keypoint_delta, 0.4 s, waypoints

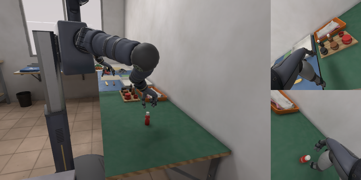R 96 382 815, 0 100 0, 90 0 43, 44, tips 15 18 124, 23 76 125, 6 77 126, -10 40 66, -21 39 60. L -255 320 1355, 0 100 0, -90 0 -43, 96, tips 15 11 123, 24 -101 126, 6 -104 126, -10 -40 66, -21 -39 59. Base. Camera 522, 1 33 95, 100 -3 0

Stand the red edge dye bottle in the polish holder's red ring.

R500526499504501503496501499t500501500i500500500m500499500r500500500l500500500 L500500500t500500500i500497499m500500500r500500500l499500500
